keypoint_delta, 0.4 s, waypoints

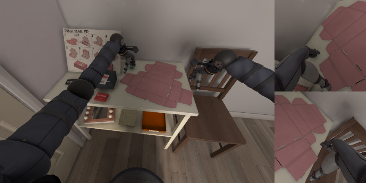R 326 420 450, -1 99 -12, 7 12 99, 96, tips 15 -12 123, 21 106 124, 4 106 125, -13 107 122, -28 104 102. L -53 428 622, -6 99 -11, -47 -13 -87, 96, tips 15 12 123, 21 -106 124, 4 -106 125, -13 -107 122, -28 -104 102. Base. Head 6 47. Camera 1270, 0 73 68, 100 0 0

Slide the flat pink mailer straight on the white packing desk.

R499559501t500500500i500500500r500500500 L499558501 B500500500 E500500
